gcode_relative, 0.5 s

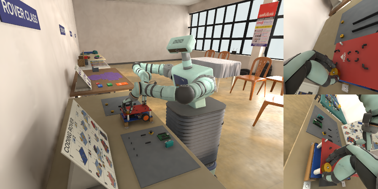R 423 -41 104, 0 -1 -100, 53 85 -1, 24, tips 10 21 104, 20 58 106, 5 58 104. L 582 55 104, -1 1 -100, -74 68 2, 17, tips 13 -26 104, 20 -55 105, 5 -56 105. Base. Camera 793 930 560, -31 -88 -35, -94 34 -1

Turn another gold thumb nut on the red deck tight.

T1 G91 G1 X1.4 Y0.0 Z-0.4 A0.4 B-0.2 C59.9 S19.1
T1 M100 (thumb) 2.3 3.3 0.0
T1 M100 (index) 0.0 -4.8 -0.5
T1 M100 (middle) 0.0 -2.2 0.4
T2 G91 G1 X0.2 Y-0.1 Z0.1 A-0.2 B-0.1 C-59.9 S2.1
T2 M100 (thumb) 0.1 5.8 2.1
T2 M100 (index) 0.6 -2.6 1.2
T2 M100 (middle) -0.1 -2.7 1.5
